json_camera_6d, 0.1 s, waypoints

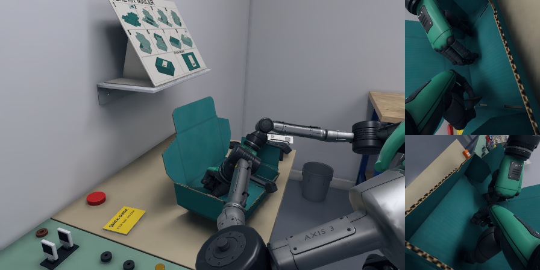R 109 171 942, -23 85 47, -59 26 -76, 67, tips 10 5 124, 20 84 125, 4 89 125, -12 90 122, -28 92 108. L 17 198 828, -53 80 27, -9 26 -96, 0, tips 11 -36 107, 20 -50 107, 7 -45 58, -11 -43 55, -22 -42 51. Base. Camera 521, 1 -93 -37
{"right": {"position": [0.109, 0.171, 0.942], "rotation": [0.774, 0.456, -0.440, -0.590, 0.264, -0.763], "gripper": 0.067, "thumb": [0.010, 0.005, 0.124], "index": [0.020, 0.084, 0.125], "middle": [0.004, 0.089, 0.125], "ring": [-0.012, 0.090, 0.122], "little": [-0.028, 0.092, 0.108]}, "left": {"position": [0.017, 0.198, 0.828], "rotation": [0.841, 0.537, 0.066, -0.091, 0.260, -0.961], "gripper": 0.000, "thumb": [0.011, -0.036, 0.107], "index": [0.020, -0.050, 0.107], "middle": [0.007, -0.045, 0.058], "ring": [-0.011, -0.043, 0.055], "little": [-0.022, -0.042, 0.051]}, "base": [0.000, 0.000, 0.000]}

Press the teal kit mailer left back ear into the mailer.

{"right": {"position": [0.107, 0.187, 0.952], "rotation": [0.776, 0.442, -0.449, -0.596, 0.283, -0.751], "gripper": 0.068, "thumb": [0.015, 0.006, 0.125], "index": [0.021, 0.088, 0.125], "middle": [0.004, 0.089, 0.125], "ring": [-0.012, 0.090, 0.122], "little": [-0.028, 0.092, 0.108]}, "left": {"position": [0.016, 0.214, 0.831], "rotation": [0.858, 0.512, 0.046, -0.096, 0.247, -0.964], "gripper": 0.000, "thumb": [0.021, -0.057, 0.093], "index": [0.024, -0.032, 0.093], "middle": [0.006, -0.045, 0.063], "ring": [-0.010, -0.042, 0.057], "little": [-0.021, -0.041, 0.052]}, "base": [0.000, 0.000, 0.000]}
